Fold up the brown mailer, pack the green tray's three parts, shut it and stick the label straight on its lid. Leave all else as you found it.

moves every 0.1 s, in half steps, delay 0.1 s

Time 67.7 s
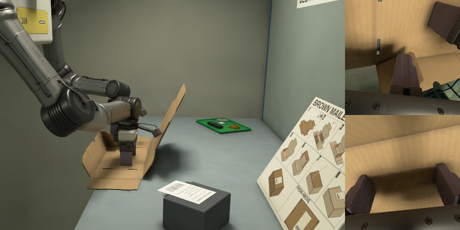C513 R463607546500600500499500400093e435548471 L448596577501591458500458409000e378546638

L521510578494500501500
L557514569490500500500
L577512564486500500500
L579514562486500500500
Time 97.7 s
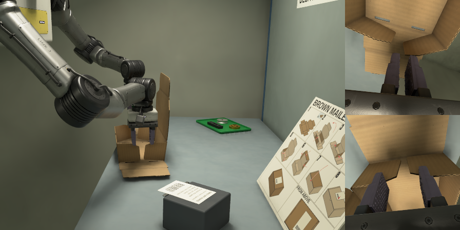C513 R476590542501600501402502480048e445540466 L461580603500600500403500475012e405519662

R491534523
R493536517
R495534511496502502500
hold
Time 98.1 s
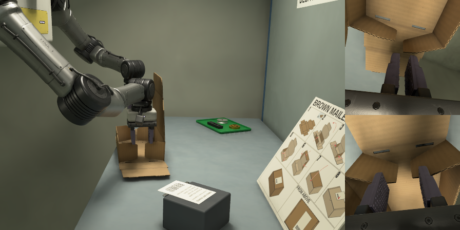C513 R474591549501600502402501480048e445540471 L461581604500600500403500475012e405519662

R497526493
hold
hold
L499510529500502500530
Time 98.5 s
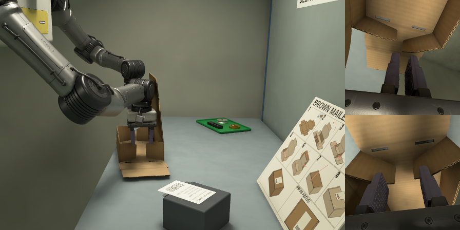C513 R474592550501600501402501480049e445540473 L461581604500600500403500475012e405519662

L498522555500504500500
L498542555500504500500
L498562530500504500500
L499574512500506500500
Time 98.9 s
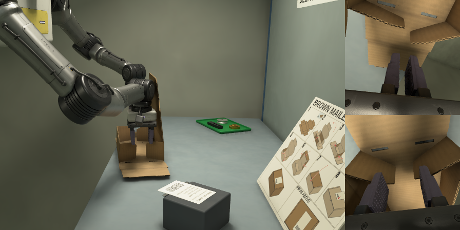C513 R474592550501600501402501480049e445540473 L461587613500600500403500477014e403515664

L498572499
L502546477
L508518454
L512500440
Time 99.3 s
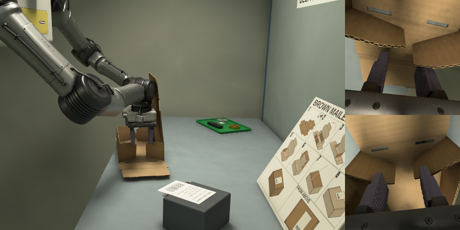C513 R474592550501600501402501480049e445540473 L462598611500600500402500480043e402522660

L513500433
L507502449
L498500474
L487482515
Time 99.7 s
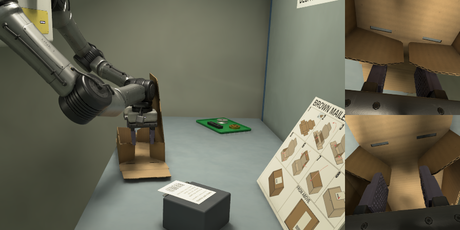C513 R475592550502600501402502481050e445540473 L464598603500600501402500479042e406528655

L482458543
L482430551500502500500
L484420530e487440540
L489444509
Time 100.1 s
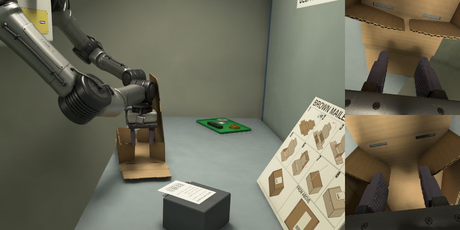C513 R475593550501600501402501481050e445540473 L461588610501600500402501480042e403520662

hold
L496498499
hold
L496502502499498502460
